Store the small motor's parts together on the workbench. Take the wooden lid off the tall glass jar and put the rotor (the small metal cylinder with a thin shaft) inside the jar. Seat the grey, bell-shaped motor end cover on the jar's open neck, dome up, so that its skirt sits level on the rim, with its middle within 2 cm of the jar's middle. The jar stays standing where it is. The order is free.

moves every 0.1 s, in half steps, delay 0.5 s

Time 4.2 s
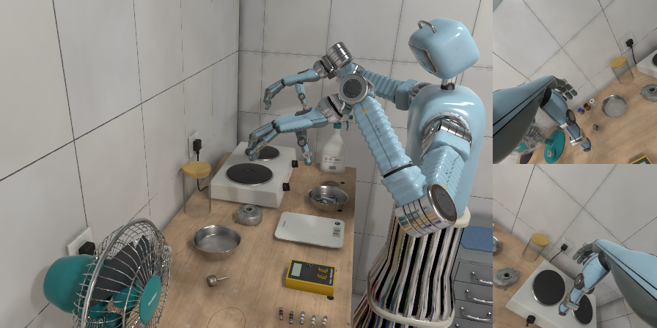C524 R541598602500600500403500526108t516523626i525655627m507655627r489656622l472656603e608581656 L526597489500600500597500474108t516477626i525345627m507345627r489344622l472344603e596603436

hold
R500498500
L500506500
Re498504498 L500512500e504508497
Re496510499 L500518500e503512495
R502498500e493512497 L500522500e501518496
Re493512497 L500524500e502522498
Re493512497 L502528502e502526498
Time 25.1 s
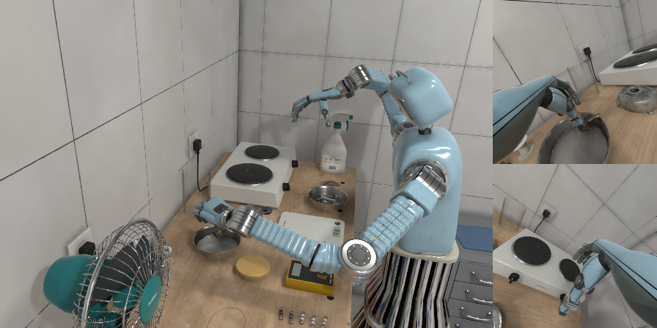C524 R569620633500600500410500543108t516523626i525655627m507655627r489656622l472656603e653596671 L485673530506592539565526428039t516439627i525384628m506383627r488383622l472380606e572655458

L507510493
hold
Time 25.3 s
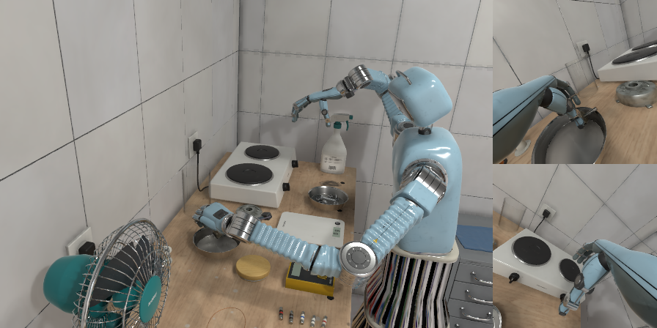C524 R569620632500600500410500543108t516523626i525655627m507655627r489656622l472656603e653596671 L485677530506592539564526428039t516439627i525384628m506383627r488383622l472380606e573656458

L502502498
hold
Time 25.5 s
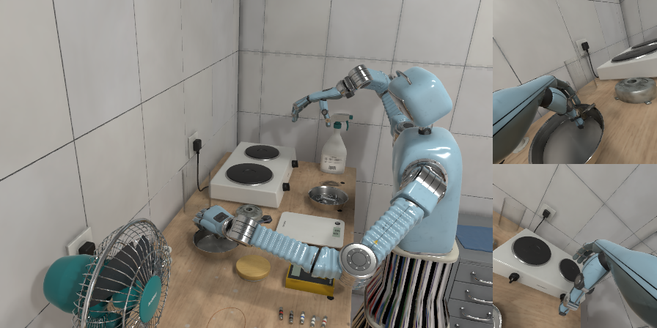C524 R569620633500600500410500543108t516523626i525655627m507655627r489656622l472656603e653596671 L485679529507592539565526428039t516439627i525384628m506383627r488383622l472380606e573657458

hold
L500502502t500495499i500506500m500506500r500506500l500506500
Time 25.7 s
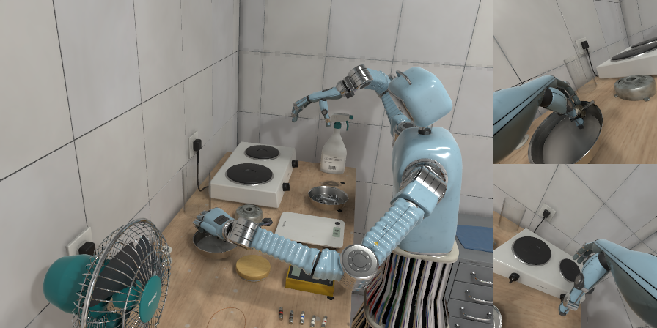C524 R569620633500600500410500543108t516523626i525655627m507655627r489656622l472656603e653596671 L486680529506592539565526428039t516439627i525384628m506383627r488383622l472380606e574658457

Lt500490501i500512500m500512500r500512500l500512500
L500502500t500489499i500512500m500512500r500511500l500511500
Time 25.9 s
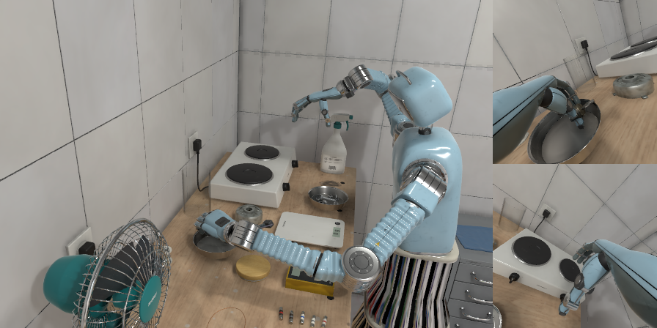C524 R569620632500600500410500543108t516523626i525655627m507655627r489656622l472656603e653596671 L486681528506592539565526428039t516439627i525384628m506383627r488383622l472380606e574658457

Lt500495500i499499499m500498499r500502500l500503500
Lt501495498i499500499m500498499r500498500
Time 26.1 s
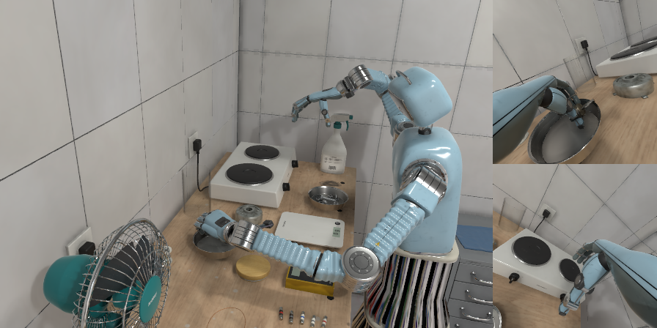C524 R569620633500600500410500543108t516523626i525655627m507655627r489656622l472656603e653596671 L486681528506592539565526428039t516439627i525384628m506383627r488383622l472380606e574658457

L500496500t501491497i499504498m500500498
L500474500t501491498i499508499m500504499
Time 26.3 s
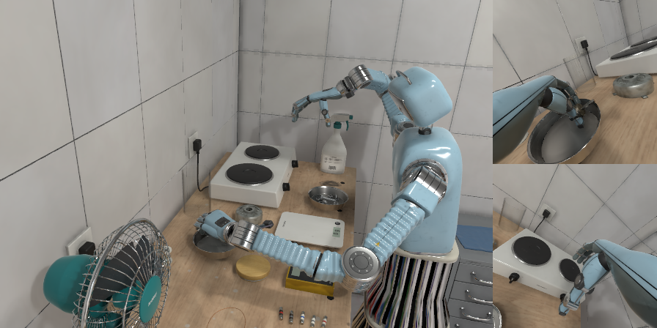C524 R569620633500600500410500543108t516523626i525655627m507655627r489656622l472656603e653596671 L486681528507592539565526428028t516434627i525389628m506389628r488389622l472386606e574658458

L500446502498500500500t501488497i499511498m500507499r500503500l500503500e492466487
L497420510493500505500t501489498r500504500e486448486
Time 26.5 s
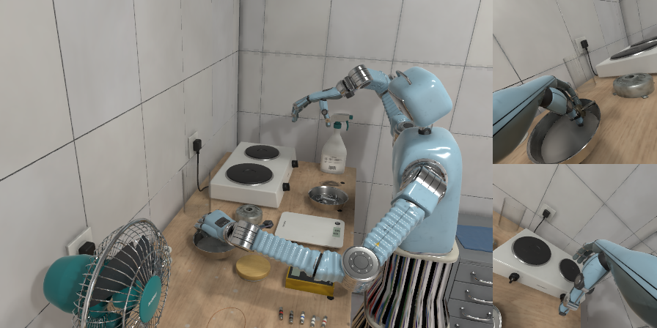C524 R569620633500600500410500543108t516523626i525655627m507655627r489656622l472656603e653596671 L486681528506592539565526428027t516434628i525390628m506390628r488394622l472391606e574658458

L493406523488498512500i499511498
L484408545482496517500
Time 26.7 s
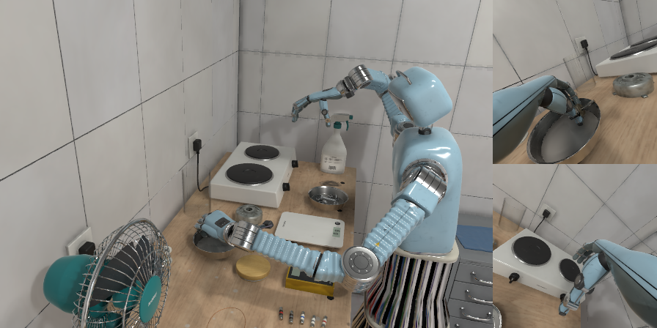C524 R569620632500600500410500543108t516523626i525655627m507655627r489656622l472656603e653596671 L486681528507592539565526428027t516432627i525388627m506388627r488392622l472390606e574658457

L475416562481496519500
L470424573481496519500
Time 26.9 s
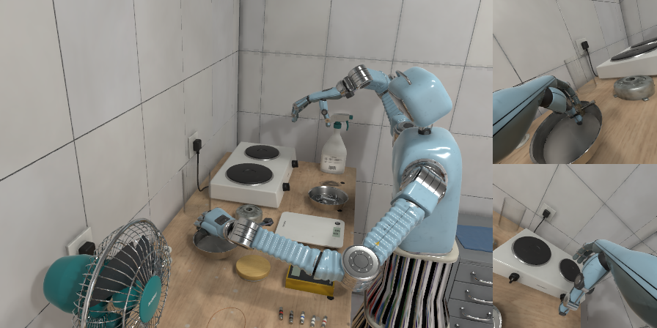C524 R569620632500600500410500543108t516523626i525655627m507655627r489656622l472656603e653596671 L486676528506592538565525428026t516431626i525389627m506388627r488392622l472390606e573655456

R500500500 L467432580481496519500
L466436584481496519500
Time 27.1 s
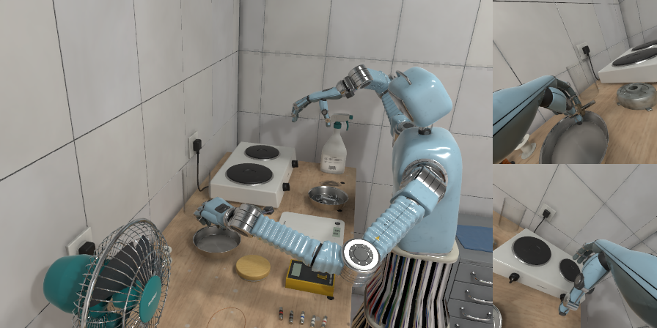C524 R569620632500600500410500543108t516523626i525655627m507655627r489656622l472656603e653596671 L485666531502594534564525427025t516431626i525389627m506389627r488395622l472392606e571649455

L464442586481494519500
L463448590481494521500
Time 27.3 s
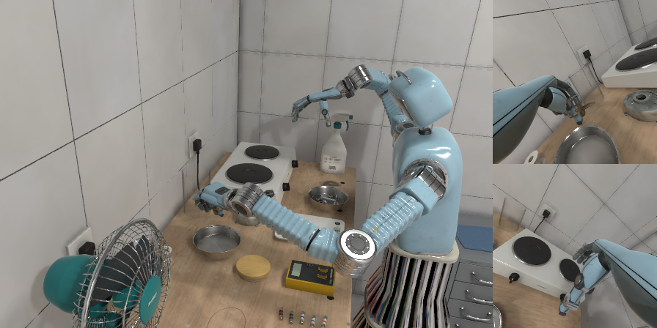C524 R569620632500600500410500543108t516523626i525655627m507655627r489656622l472656603e653596671 L482657537495596527564523426025t516431626i525389627m506389627r488395622l472392606e567643458

L461454591479496521500
L461468593479496519500
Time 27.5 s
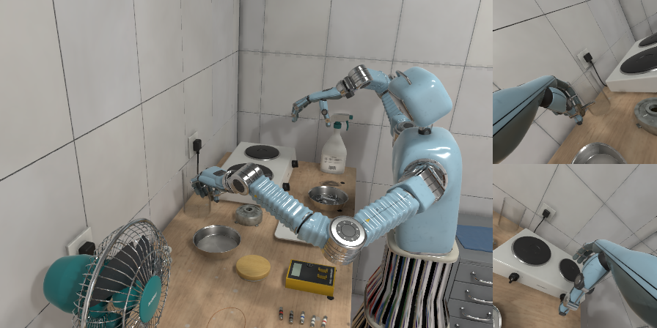C524 R569620633500600500410500543108t516523626i525655627m507655627r489656622l472656603e653596671 L478649545489598519563522426025t516431626i525389627m506389627r488395622l472392607e561637464

L463484590481496519500
L475512564484496516500
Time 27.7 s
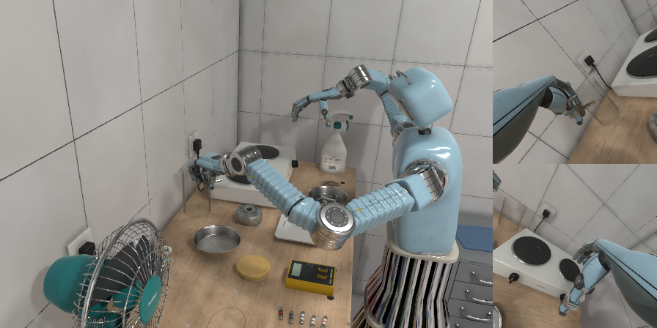C524 R569620632500600500410500543108t516523626i525655627m507655627r489656622l472656603e653596671 L473643554482598511563520425025t516431626i525389627m506389627r488395622l472392607e555633473

L489532534490498514500
L495528511
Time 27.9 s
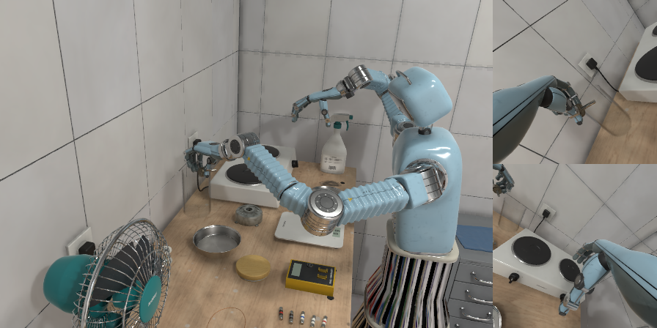C524 R569620632500600500410500543108t516523626i525655627m507655627r489656622l472656603e653596671 L468638563475597503563519425025t516431626i525389627m506389627r488395622l472392607e551628483

hold
L500500502
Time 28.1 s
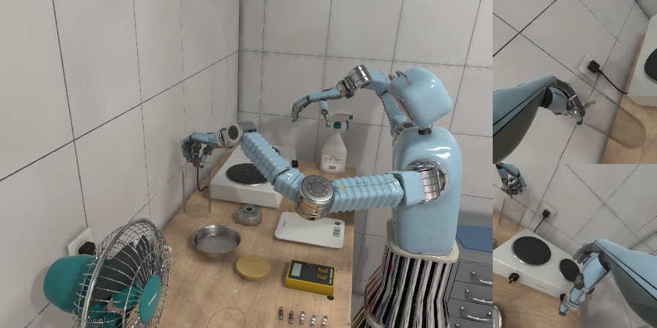C524 R569620633500600500410500543108t516523626i525655627m507655627r489656622l472656603e653596671 L464636573469595495563517424025t516431626i525389627m506389627r488395622l472392607e548625494

hold
L500502500
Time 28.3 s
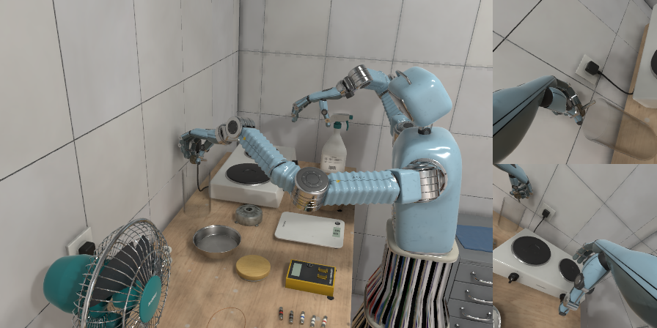C524 R569620633500600500410500543108t516523626i525655627m507655627r489656622l472656603e653596671 L462639577464593491563517424025t516431626i525389627m506389627r488395622l472392607e547626498

L500514498
L499526496
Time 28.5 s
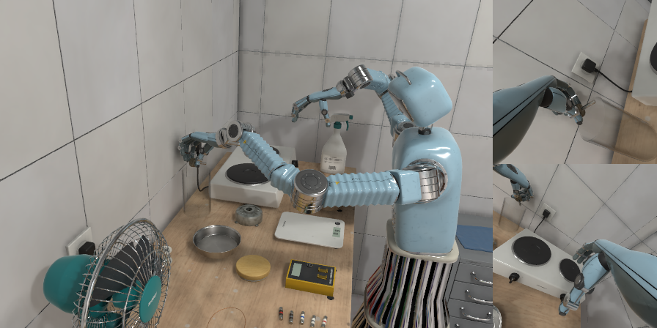C524 R569620632500600500410500543108t516523626i525655627m507655627r489656622l472656603e653596671 L462640577464593491563517424025t516431626i525389627m506389627r488395622l472392607e548626498

L500530498498498500500
L502528498
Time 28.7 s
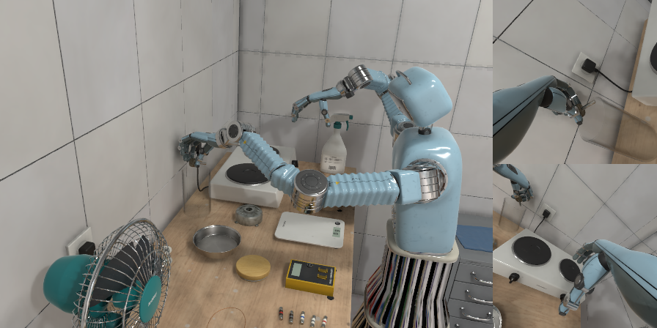C524 R569620632500600500410500543108t516523626i525655627m507655627r489656622l472656603e653596671 L462640578463593491563517424025t516431626i525389627m506389627r488395622l472392607e548627498

L502526500500500500500
L500522500
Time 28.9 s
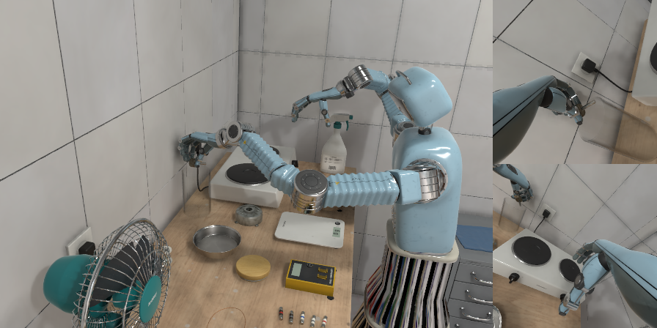C524 R569620633500600500410500543108t516523626i525655627m507655627r489656622l472656603e653596671 L462642577463593491563517424025t516431626i525389627m506389627r488395622l472392607e548627498

L500512500
hold
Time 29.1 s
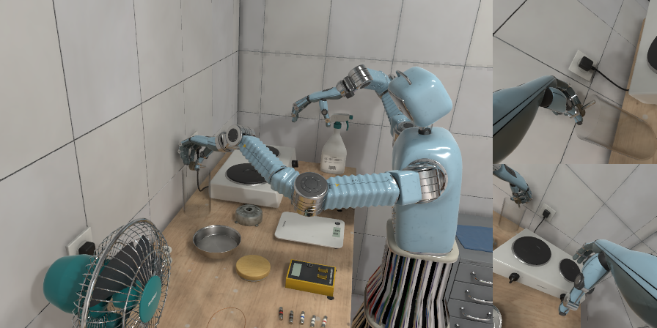C524 R569620632500600500410500543108t516523626i525655627m507655627r489656622l472656603e653596671 L462645577463593490563517424025t516431626i525389627m506389627r488395622l472392607e548629498

L502498500
hold
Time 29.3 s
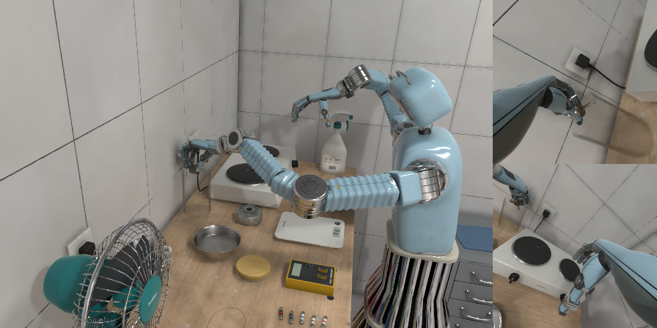C524 R569620633500600500410500543108t516523626i525655627m507655627r489656622l472656603e653596671 L462648577463593490563517425025t516431626i525389627m506389627r488395622l472392607e548631497

Lt501492499i499508499m500505499
Lt500497500i500503500m500502500
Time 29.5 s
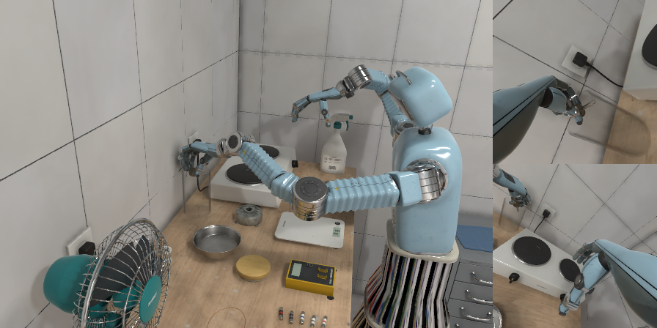C524 R569620633500600500410500543108t516523626i525655627m507655627r489656622l472656603e653596671 L462650577463593490563517424025t516431626i525389627m506389627r488395622l472392607e548632497

Lt500501500i500499500m500499500r500499500l500499500
Lt500503500i500497500m500497500r500496500l500496500
Lt500504500i500495500m500495500r500494500l500494500
Lt500506500i500495500m500495500r500488500l500489500
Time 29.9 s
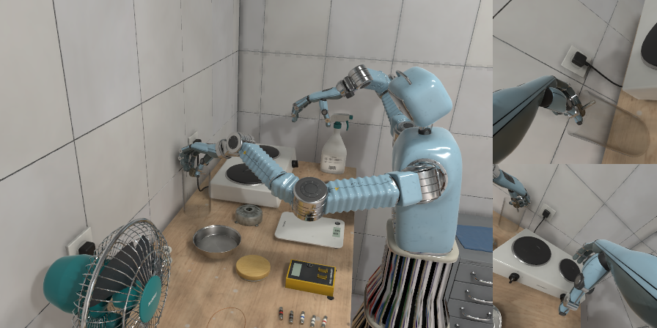C524 R569620633500600500410500543108t516523626i525655627m507655627r489656622l472656603e653596671 L462650577463593490563517424025t516431626i525389627m506389627r488395622l472392607e548632497

Lm500497500
Li499499500
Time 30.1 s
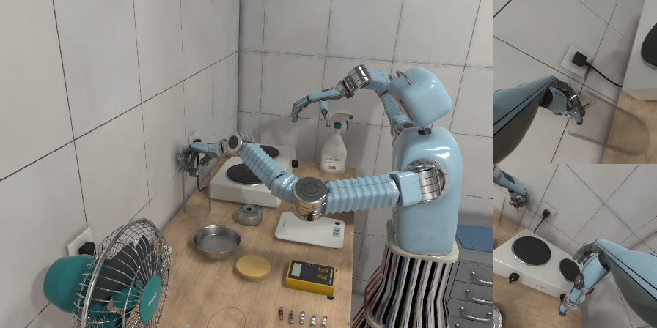C524 R569620633500600500410500543108t516523626i525655627m507655627r489656622l472656603e653596671 L462650577463593490563517424027t516432627i526389628m506389627r488395622l472392607e548632497

L502498500
L502482500
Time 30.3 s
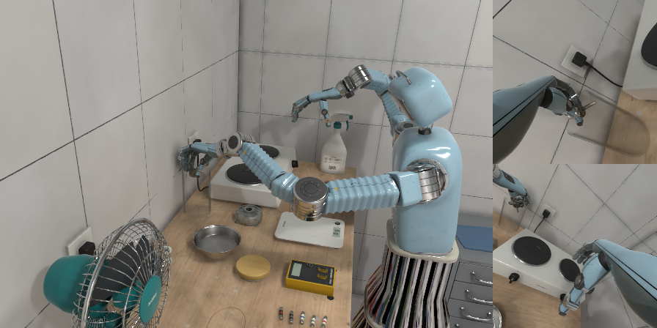C524 R569620633500600500410500543108t516523626i525655627m507655627r489656622l472656603e653596671 L462650577463593490563517424030t516434627i525387628m506387627r488393622l472390607e548632497

L500466498
L500460498e498472500
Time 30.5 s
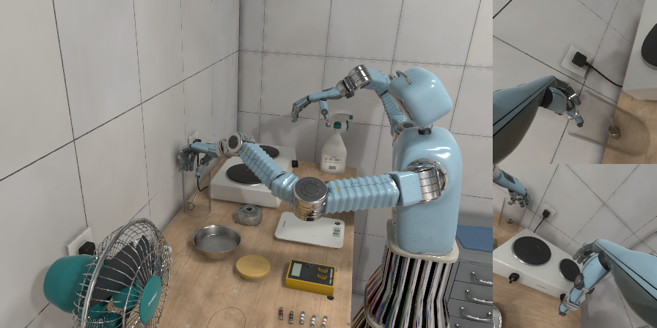C524 R569620633500600500410500543108t516523626i525655627m507655627r489656622l472656603e653596671 L462650577463593490563517424037t516437627i526384628m506383627r488386623l472383607e548632497

L500464500
L500478500
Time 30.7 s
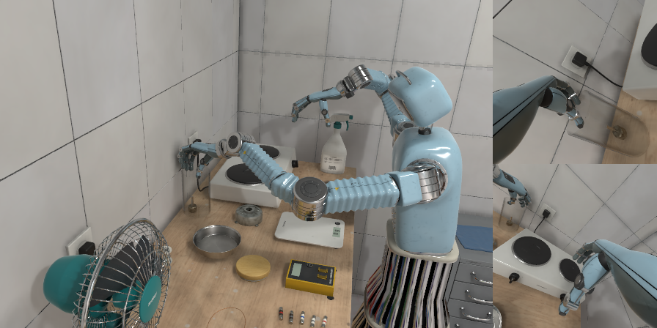C524 R569620633500600500410500543108t516523626i525655627m507655627r489656622l472656603e653596671 L462650577463593490563517424038t516438627i525383628m506383627r488382622l472380607e548632497

hold
hold
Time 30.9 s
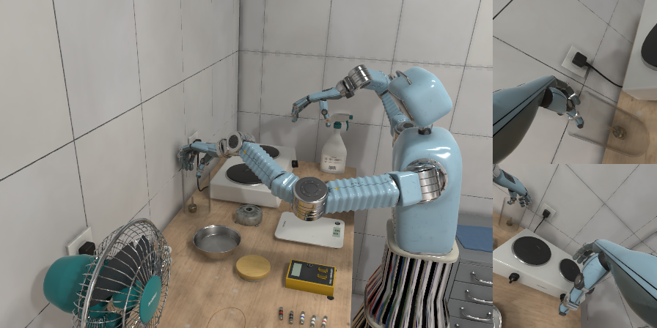C524 R569620633500600500410500543108t516523626i525655627m507655627r489656622l472656603e653596671 L462647577463593490563517424038t516438627i525383628m506383627r488382622l472380607e548630497

L523488495504500497500t500506501i500495500m500495500r500495500l500494500
L549480487505502493500t500519501i500483500m500483500r500483500l500483500
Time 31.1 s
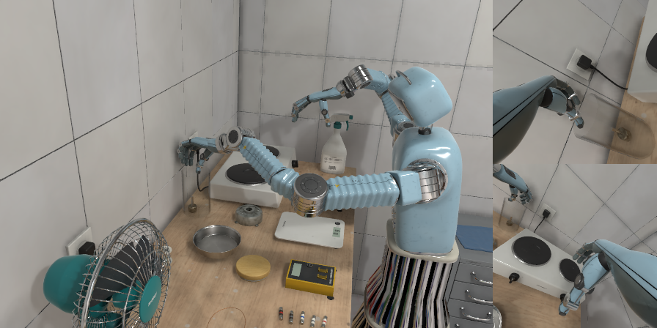C524 R569620633500600500410500543108t516523626i525655627m507655627r489656622l472656603e653596671 L462643577463593490563517424038t516438627i525383628m506383627r488382622l472380607e548627498

L576486479507502491500t501527500i500473500m500476502r500476501l500472499
L596500476508502489500t501528500i500474500m500474499r500474500l501474497
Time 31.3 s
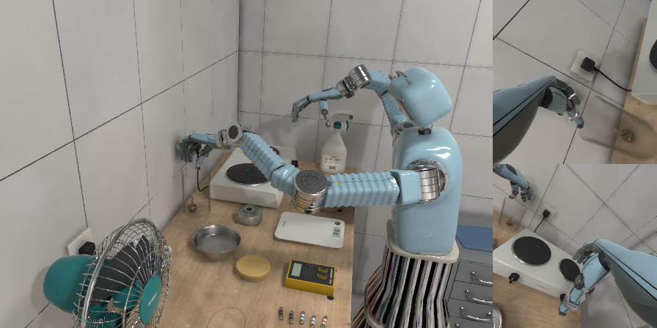C524 R569620633500600500410500543108t516523626i525655627m507655627r489656622l472656603e653596671 L462641577463593490563517424038t516438627i525383628m506383627r488382622l472380607e548626498

L603512475508504487500t501520499m500480499r500483499l500483496
L603520473508504485500t500514498i500489499m500487498r500489499
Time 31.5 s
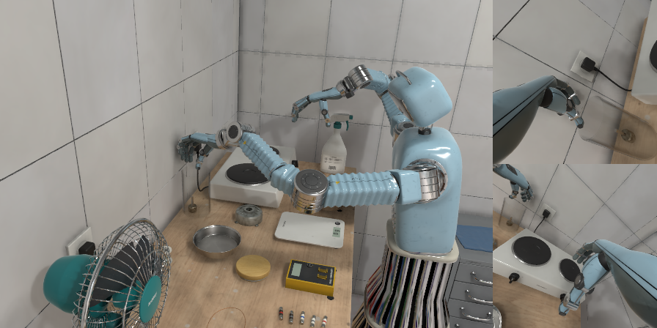C524 R569620633500600500410500543108t516523626i525655627m507655627r489656622l472656603e653596671 L462641577464593490563517425039t516438627i525383628m506383627r488382622l472380607e548626496

L600534476508502485500t499508498r500493499l500499500
L592550477508502485500e530522441
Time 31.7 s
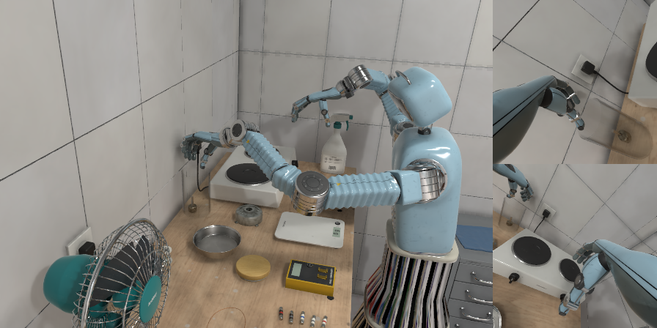C524 R569620633500600500410500543108t516523626i525655627m507655627r489656622l472656603e653596671 L469639576466594493563517424062t516450628i525371628m506371628r488370623l472367607e549627490

L578568481506504485500m500499500
L562584483508504485500t500500499
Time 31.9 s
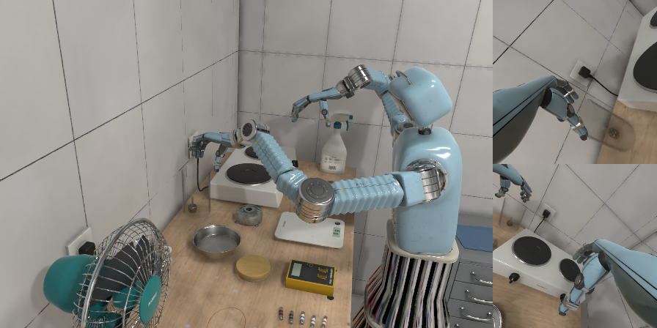C524 R569620632500600500410500543108t516523626i525655627m507655627r489656622l472656603e653596671 L480639573469595497563518425097t517467628i525353628m506354628r488353623l472347605e551629482

L543598488508504485500
L527600492508504485500l500499499
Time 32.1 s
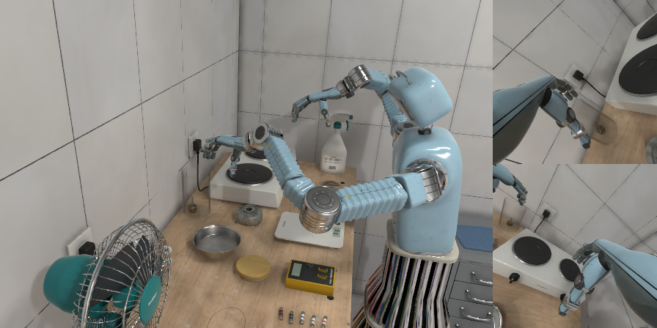C524 R569620632500600500410500543108t516523626i525655627m507655627r489656622l472656603e653596671 L491642570474596500563517425108t517476627i525347628m506346627r488347623l472344603e554632475

L516582496506502487500t500502500
L506560497503500492500
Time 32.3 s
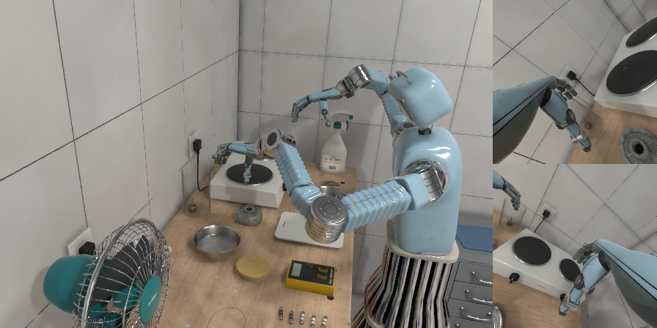C524 R569620633500600500410500543108t516523626i525655627m507655627r489656622l472656603e653596671 L501648568478597503564517425108t516478626i525345627m506345627r488344622l472345603e558635469

L502532500501500496500
hold
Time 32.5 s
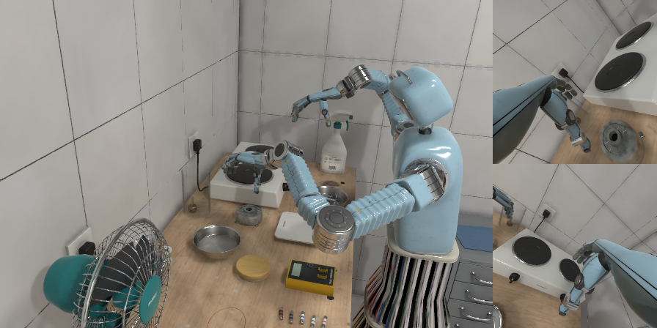C524 R569620633500600500410500543108t516523626i525655627m507655627r489656622l472656603e653596671 L507658567483598507563516424108t516476626i525345627m506345627r488344622l472345604e561641465

hold
hold
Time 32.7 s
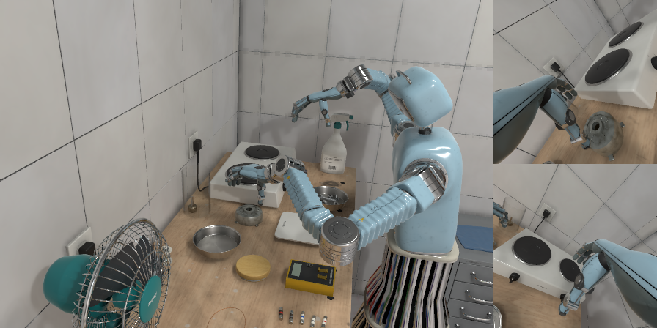C524 R569620632500600500410500543108t516523626i525655627m507655627r489656622l472656603e653596671 L510668566488599510563515424108t516474627i525345627m506345627r488344622l472344603e564646463

L500514500500494500500
L502530500500486500500
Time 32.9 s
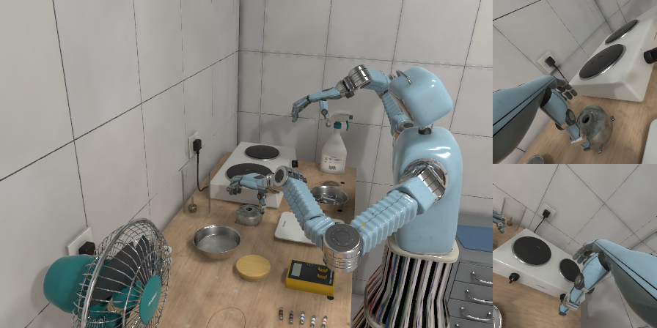C524 R569620633500600500410500543108t516523626i525655627m507655627r489656622l472656603e653596671 L510674566491599511564514424108t516477627i525345627m506345627r488344622l472344603e565648463

L502536500500488500500
L502532500500494500500
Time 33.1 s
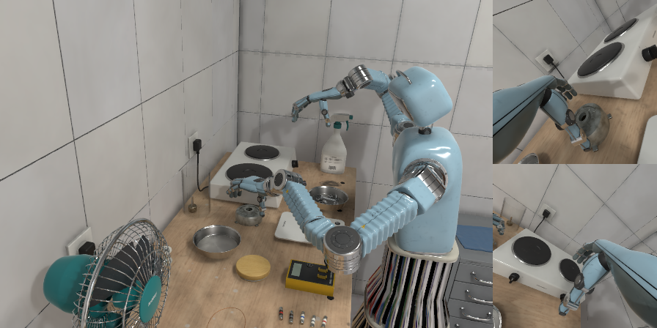C524 R569620633500600500410500543108t516523626i525655627m507655627r489656622l472656603e653596671 L510674566491599511564514424108t516477627i525345627m506345627r488344622l472344603e565648463

L502528498
L500522500
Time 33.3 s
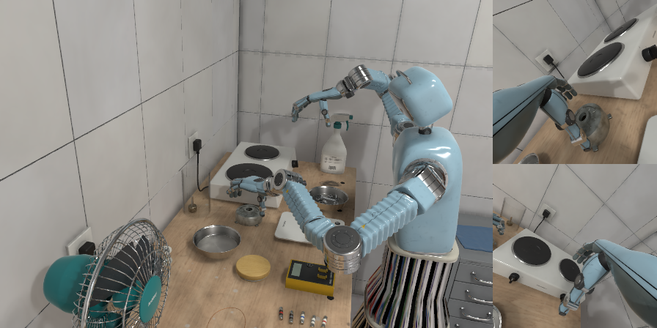C524 R569620632500600500410500543108t516523626i525655627m507655627r489656622l472656603e653596671 L510675566491599511565514425108t516477627i525345627m506345627r488344622l472344603e565649464

L500512500
hold
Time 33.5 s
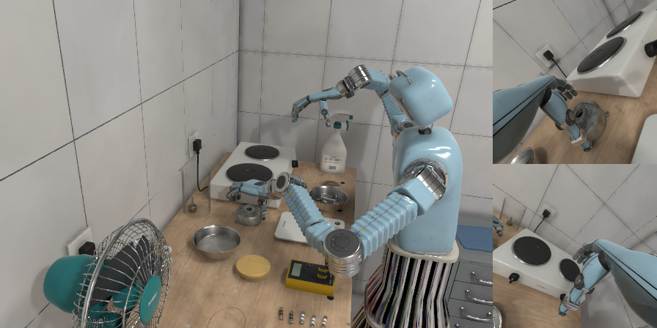C524 R569620633500600500410500543108t516523626i525655627m507655627r489656622l472656603e653596671 L510679566490599510569514429108t516477627i525345627m506345627r488344622l472344603e566653464

hold
hold
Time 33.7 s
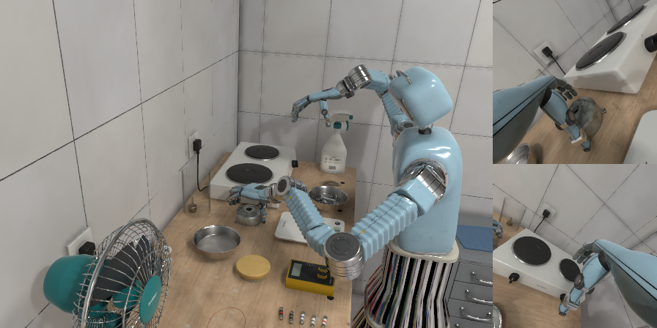C524 R569620632500600500410500543108t516523626i525655627m507655627r489656622l472656603e653596671 L510683566490599510570514429108t516477627i525345627m506345627r488344622l472344603e567655464

Lt500493501i500512500m500512500r500512500l501514504
Lt500490502m500513500l501516504
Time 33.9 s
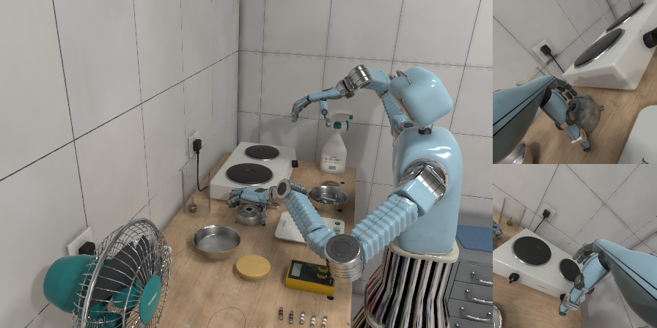C524 R569620632500600500410500543108t516523626i525655627m507655627r489656622l472656603e653596671 L510684566490599510569514429108t516477627i525345627m506345627r488344622l472344603e567656465

Lt500490500i500512500m500512500r500512500l500513501
Lt500489499i500505500l499503499
Lt500490500i500498500m500506500r500505500l500502499
Lt500495503i500503501m500502501r500505500l500500499
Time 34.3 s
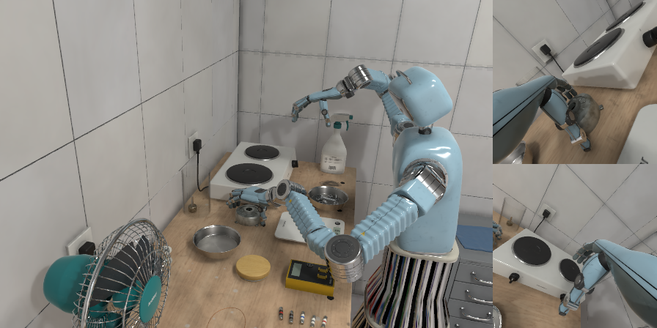C524 R569620632500600500410500543108t516523626i525655627m507655627r489656622l472656603e653596671 L510684566490599510569514429108t516477627i525346627m506345627r488345622l472345603e567656465

Lt500496500i500507501m500503500
Lt500491500i499513502m500508501l500499500
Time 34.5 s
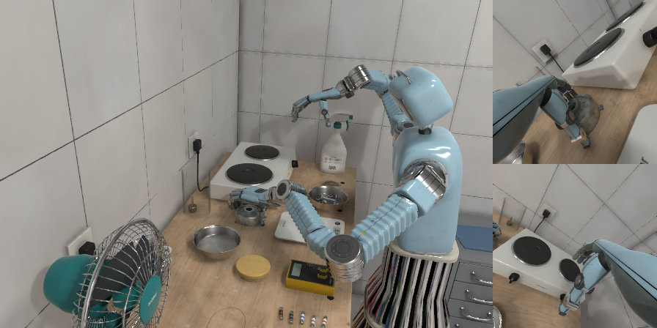C524 R569620632500600500410500543108t516523626i525655627m507655627r489656622l472656603e653596671 L510684566490599510569514429097t516469628i525356627m506356627r488355622l473359607e567656465

hold
Lt501488502i499512502
